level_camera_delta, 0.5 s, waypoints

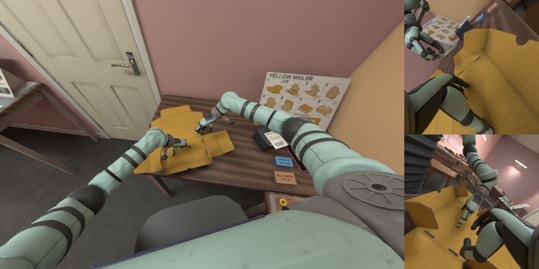R 15 563 409, -10 98 -15, -97 -13 -21, 12, tips 14 22 91, 14 57 92, 5 37 62. L -102 644 350, -1 100 -1, -87 -1 -49, 62, tips 13 11 103, 13 -91 103, 5 -37 63. Base. Head -14 52. Camera 1454, 1 81 58, 100 -1 0

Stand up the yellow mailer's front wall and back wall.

R473519599528502503499t500502499i500499500m500500500 L498510498499501500485t498493501i505499499m500499499 B500500500
